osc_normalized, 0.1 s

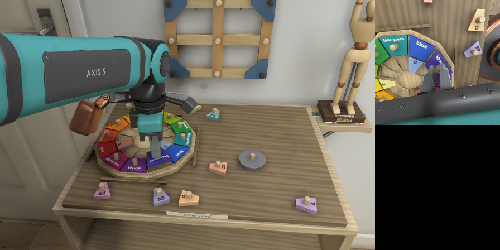R 582 -82 75, 0 0 -100, -97 -23 0, 10. Camera 81 -276 541, 78 18 -60, 20 -98 -4

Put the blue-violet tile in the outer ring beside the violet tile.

[-0.002, 0.003, -0.017, 0.000, 0.000, 0.000, 1.00]
